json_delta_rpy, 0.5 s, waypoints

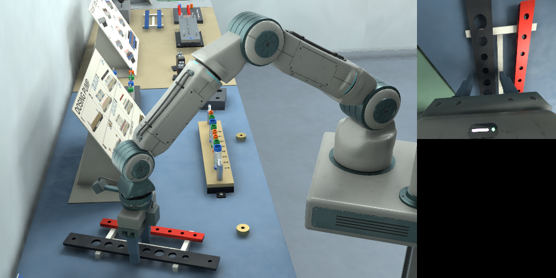R 503 412 26, 1 -1 -100, 3 -100 1, 58. Base. Camera 64 1327 844, 26 -84 -48, -96 -29 -1

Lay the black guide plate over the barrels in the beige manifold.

{"arm": {"position": {"x": 0.1, "y": 0.2, "z": -3.7}, "rotation": {"roll": 0.1, "pitch": 0.0, "yaw": 0.0}, "grip": 0.17}}
